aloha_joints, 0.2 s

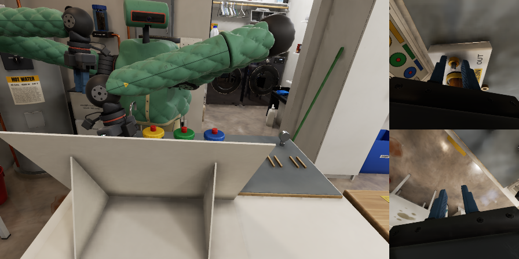R joints 111 33 -85 127 -72 96 -65, 538 -18 1111, 11 -4 -99, 35 94 0, 30. L joints -56 137 56 118 98 -86 152, 679 236 961, 3 31 -95, -100 9 0, 31. Torso joints 558. Base. Camera 1135 521 1314, -88 -19 -43, -24 97 6
[-0.985, 2.399, 0.971, 2.062, 1.711, -1.504, 2.655, 0.28, 1.944, 0.584, -1.479, 2.209, -1.262, 1.668, -1.141, 0.27, 0.558, 0.000, 0.000, 0.000]

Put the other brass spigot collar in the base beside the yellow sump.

[-0.982, 2.398, 0.972, 2.061, 1.715, -1.506, 2.653, 0.32, 1.944, 0.583, -1.479, 2.209, -1.263, 1.668, -1.141, 0.27, 0.558, 0.000, 0.000, 0.000]
